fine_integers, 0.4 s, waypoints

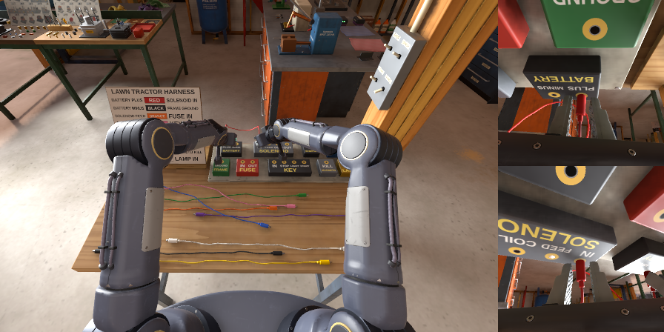R 738 -50 63, 56 33 -77, -50 87 1, 22. L 735 96 63, 64 -9 -77, 13 99 0, 22. Base. Head 0 49. Camera 52 0 692, 66 0 -75, 0 -100 0
73802,-5029,6288,-6297,23751,2407,2231,73483,9633,6343,1628,24406,-625,2218,0,0,0,6,8505

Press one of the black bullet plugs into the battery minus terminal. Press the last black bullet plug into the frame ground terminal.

73070,-5562,7271,-6345,23774,2308,2231,72567,9750,7466,1628,24392,-621,2218,41,36,-6,-14,8509
